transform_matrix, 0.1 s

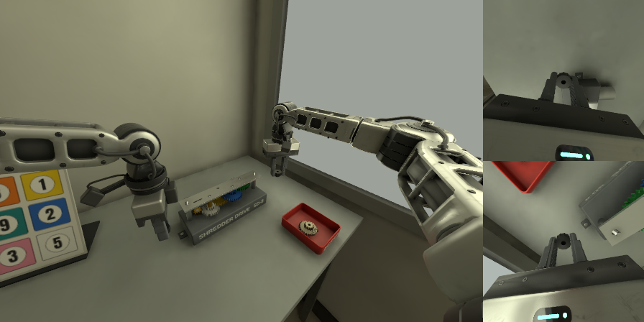R 511 -376 105, 0 0 -100, 29 96 0, 25. L 429 9 103, 0 1 -100, 100 -9 0, 25. Base. Camera 122 -40 413, 79 -39 -47, -44 -90 0
right matrix: -0.956 0.294 -0.003 0.511 0.294 0.956 -0.003 -0.376 0.002 -0.004 -1.000 0.105; gripper: 0.025
left matrix: 0.093 0.996 -0.004 0.429 0.996 -0.093 0.007 0.009 0.007 -0.005 -1.000 0.103; gripper: 0.025
base: 0.000 0.000 0.000

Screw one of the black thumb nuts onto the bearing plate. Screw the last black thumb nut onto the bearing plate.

right matrix: -0.998 0.063 -0.002 0.528 0.063 0.998 -0.004 -0.338 0.002 -0.004 -1.000 0.132; gripper: 0.000
left matrix: -0.020 1.000 0.003 0.456 1.000 0.020 0.003 -0.024 0.003 0.003 -1.000 0.129; gripper: 0.000
